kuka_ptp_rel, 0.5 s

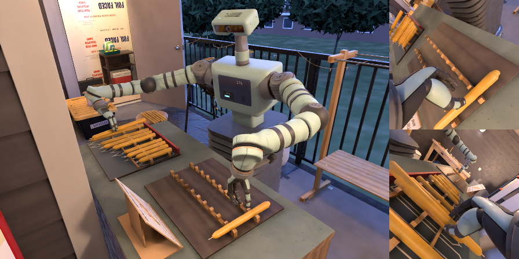R joints 63 59 -33 44 154 -117 -44, 568 -381 935, -5 19 -98, 16 97 19, 15, tips 13 25 104, 18 52 105, 4 53 105. L joints 76 65 -62 65 136 -106 -52, 568 376 924, 8 39 -92, 17 90 40, 28, tips 13 -19 104, 18 -59 106, 3 -59 106. Torso joints 218. Base. Camera 1080 711 1468, -63 -64 -44, -70 71 -4

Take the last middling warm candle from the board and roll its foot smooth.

R: PTP_REL {A1 0.55, A2 -1.30, A3 1.55, A4 -3.59, A5 -0.32, A6 -2.78, A7 -0.21}
R: GRIP(0.5)
L: PTP_REL {A1 0.06, A2 -0.77, A3 0.10, A4 -2.62, A5 0.10, A6 -0.74, A7 -1.81}
L: GRIP(27.8)
SET_torso({t1 1.2})
